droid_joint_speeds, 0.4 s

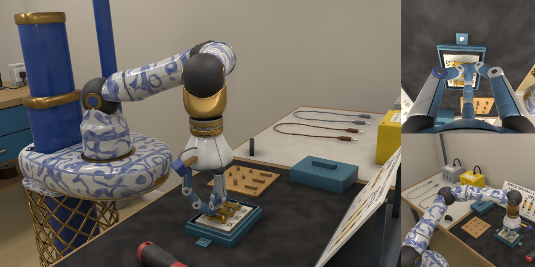R joints -24 73 -90 88 72 90 142, 539 -183 47, 0 -1 -100, -89 45 0, 0, tips 0 -6 144, 7 3 145, -5 4 145. Torso joints 424. Base. Camera 900 -715 402, -55 78 -31, 83 56 -5

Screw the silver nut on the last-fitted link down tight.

[0.00, -0.12, 0.12, 0.01, -0.11, -0.12, -1.38, 0.88, 0.000, -0.016, 0.004, 0.012, 0.009, 0.005, -0.017, 0.010, 0.004, 0.003, 0.000, 0.000, 0.000]
